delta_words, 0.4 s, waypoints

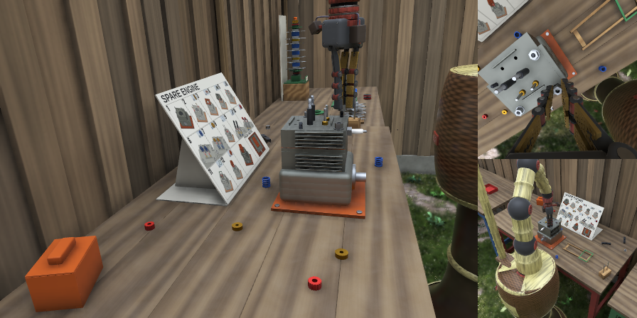R 231 164 841, 1 100 0, 77 -1 63, 15. Base. Camera 381, -2 33 94, 100 7 0

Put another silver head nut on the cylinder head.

R down 13 away 1 tipaway 0 close 7 B500500500
